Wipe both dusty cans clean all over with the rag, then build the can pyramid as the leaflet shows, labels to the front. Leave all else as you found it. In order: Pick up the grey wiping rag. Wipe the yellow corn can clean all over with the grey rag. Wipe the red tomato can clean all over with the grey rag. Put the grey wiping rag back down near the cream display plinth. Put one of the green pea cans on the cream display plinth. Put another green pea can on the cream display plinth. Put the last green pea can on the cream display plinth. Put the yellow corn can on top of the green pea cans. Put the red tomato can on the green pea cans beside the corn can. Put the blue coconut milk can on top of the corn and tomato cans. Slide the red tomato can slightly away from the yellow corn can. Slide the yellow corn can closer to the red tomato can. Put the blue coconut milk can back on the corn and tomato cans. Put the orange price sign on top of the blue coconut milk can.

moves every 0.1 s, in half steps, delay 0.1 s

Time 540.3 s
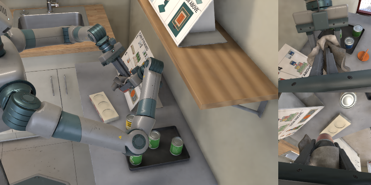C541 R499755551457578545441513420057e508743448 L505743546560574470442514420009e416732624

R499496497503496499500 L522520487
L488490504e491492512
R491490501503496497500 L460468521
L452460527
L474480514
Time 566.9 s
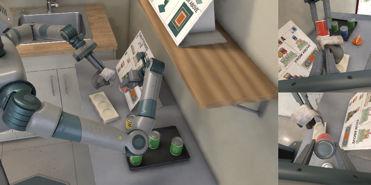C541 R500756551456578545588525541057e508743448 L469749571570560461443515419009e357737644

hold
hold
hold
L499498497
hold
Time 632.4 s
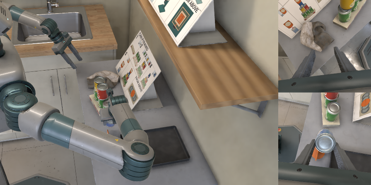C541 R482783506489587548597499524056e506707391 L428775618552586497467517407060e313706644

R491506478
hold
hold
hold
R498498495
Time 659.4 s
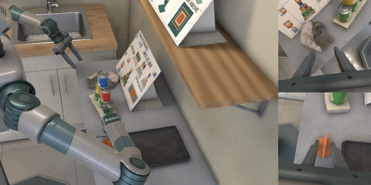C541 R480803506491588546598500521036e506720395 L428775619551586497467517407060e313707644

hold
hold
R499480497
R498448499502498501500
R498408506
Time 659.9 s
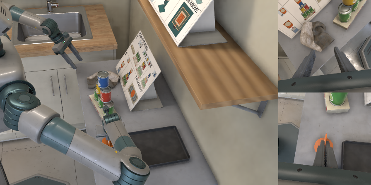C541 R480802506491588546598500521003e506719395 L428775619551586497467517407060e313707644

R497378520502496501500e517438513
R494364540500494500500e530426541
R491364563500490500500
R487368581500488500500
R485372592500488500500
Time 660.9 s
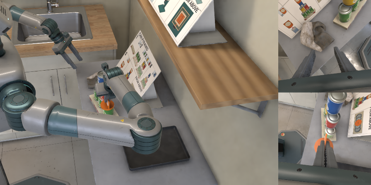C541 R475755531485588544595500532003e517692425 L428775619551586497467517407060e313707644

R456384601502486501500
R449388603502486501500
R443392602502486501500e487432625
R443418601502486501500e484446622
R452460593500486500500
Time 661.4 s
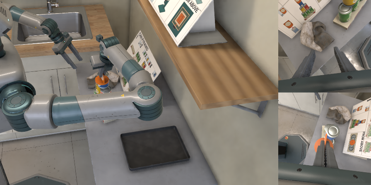C541 R466734552480588543591500541003e516678449 L428775619551586497467517407060e313707644

R471510577
R495550554503494499500
R508562529
R511546511
R506524500
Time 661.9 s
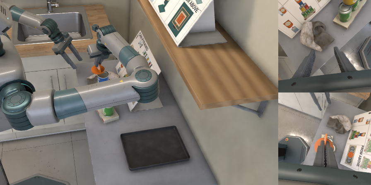C541 R463737565478588542589500546003e515682460 L428776619551586497467517407060e313707644

hold
hold
hold
hold
R510500502
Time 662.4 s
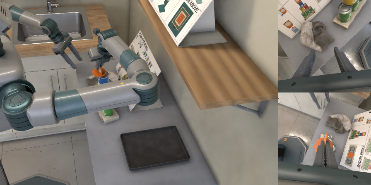C541 R463739565479588542589499546003e515683460 L428775619552586497467517407060e313706644

R519504505499502502500
R526506510499504502500
R527508512
R521510508500504500500
R511512504
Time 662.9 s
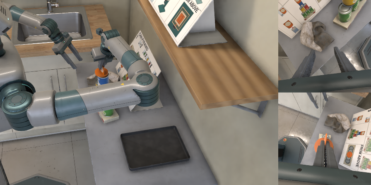C541 R467741567478588542589501545003e515685461 L428775619551586497467517407060e313706644

R504514500
R501514498
R499514497
R499514497
hold
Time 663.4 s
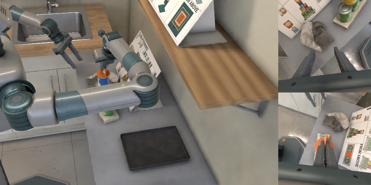C541 R468743568479588542590500544003e516687461 L428775619552586497467517407060e313706644

R500506496500500500527
hold
hold
hold
hold
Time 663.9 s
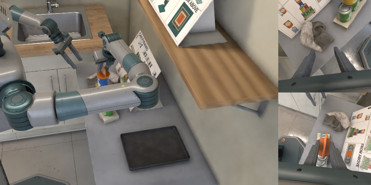C541 R468745568479588542590500544030e516687461 L428775619551586497467517407060e313706644

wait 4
R498498495
hold
hold
hold
R506478485
R514458469
R524430447e503460446
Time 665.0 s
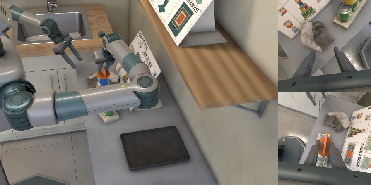C541 R469743566479588542590500544030e516686459 L428775619551586497467517407060e313706644

R528416425
R529426400
R525450375
R521478358
R518492349
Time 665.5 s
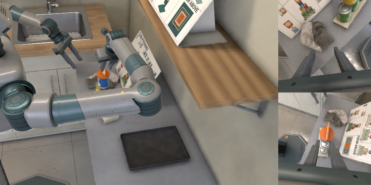C541 R474731547479588543590500544030e517681439 L428775619552586497467517407060e313707644

R515500345e486512343
R514504354
R509502390
hold
hold
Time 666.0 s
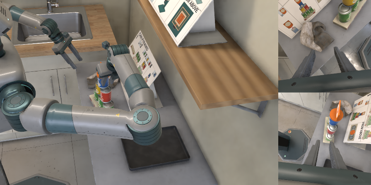C541 R477731523479588543590500544030e514683413 L428775618552586497467517407060e313707644

hold
hold
R499500497
hold
hold
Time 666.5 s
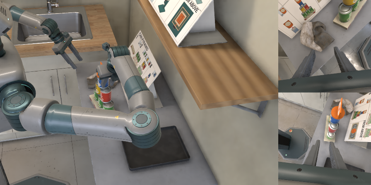C541 R477731522479588542590500544030e513683413 L428775619551586497467517407060e313707644

hold
hold
hold
hold
hold
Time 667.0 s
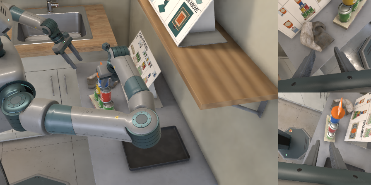C541 R477731522479588542590500544030e513683413 L428775619551586497467517407060e313707644

hold
hold
hold
hold
hold
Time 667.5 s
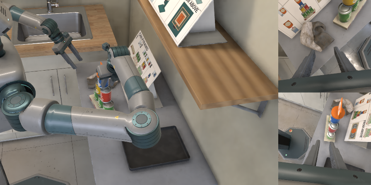C541 R477731522479588542590500544030e513683413 L428775619551586497467517407060e313707644

done
